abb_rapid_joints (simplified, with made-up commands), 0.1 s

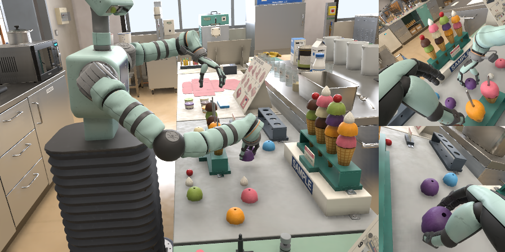R joints 47 40 -39 77 105 -70 5, 534 -137 861, -27 26 -93, 70 71 0, 44, tips 13 11 104, 18 66 105, 3 69 105. L joints 85 52 -58 124 90 -84 106, 425 -3 1105, -10 -33 -94, -95 32 -1, 64, tips 13 -1 105, 18 -78 106, 3 -77 105. Torso joints 274. Base. Camera 317 -1215 1398, 1 94 -35, 100 -3 -6
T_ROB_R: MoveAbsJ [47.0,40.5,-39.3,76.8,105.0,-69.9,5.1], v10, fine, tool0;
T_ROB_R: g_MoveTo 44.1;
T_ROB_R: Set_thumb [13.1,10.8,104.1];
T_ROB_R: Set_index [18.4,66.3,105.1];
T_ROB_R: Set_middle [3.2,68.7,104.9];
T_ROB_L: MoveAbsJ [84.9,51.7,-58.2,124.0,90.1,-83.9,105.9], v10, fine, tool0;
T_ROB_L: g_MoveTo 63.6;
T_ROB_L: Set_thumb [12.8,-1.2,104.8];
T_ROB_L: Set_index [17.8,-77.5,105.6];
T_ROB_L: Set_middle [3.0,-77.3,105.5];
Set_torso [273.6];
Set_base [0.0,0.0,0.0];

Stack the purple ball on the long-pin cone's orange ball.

T_ROB_R: MoveAbsJ [51.1,43.2,-39.6,82.2,110.2,-75.7,9.9], v300, fine, tool0;
T_ROB_R: g_MoveTo 29.2;
T_ROB_R: Set_thumb [13.8,24.2,102.4];
T_ROB_R: Set_index [17.2,58.8,104.1];
T_ROB_R: Set_middle [3.6,63.1,103.9];
T_ROB_L: MoveAbsJ [77.3,61.3,-54.5,128.8,91.7,-77.9,95.3], v400, fine, tool0;
T_ROB_L: Set_thumb [12.7,-0.9,104.8];
T_ROB_L: Set_index [17.8,-77.7,105.6];
T_ROB_L: Set_middle [3.0,-77.4,105.5];
Set_base [0.1,0.1,0.0];
